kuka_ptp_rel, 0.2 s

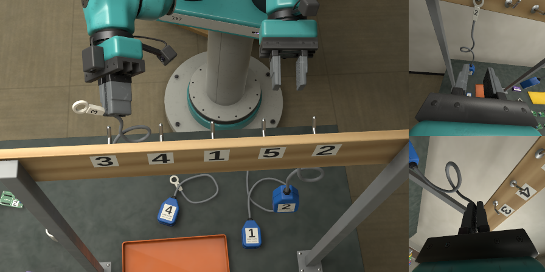R joints -24 31 67 -41 20 -106, 809 -93 635, 91 29 -31, 3 69 73, 5. L joints -21 13 106 -111 40 -77, 676 170 593, 95 20 -25, 20 -98 -2, 31. Camera 1169 107 1379, -42 -7 -91, -20 98 2

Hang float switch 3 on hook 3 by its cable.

R: PTP_REL {A1 -0.26, A2 0.25, A3 -0.13, A4 -1.76, A5 0.24, A6 0.59}
R: GRIP(0.0)
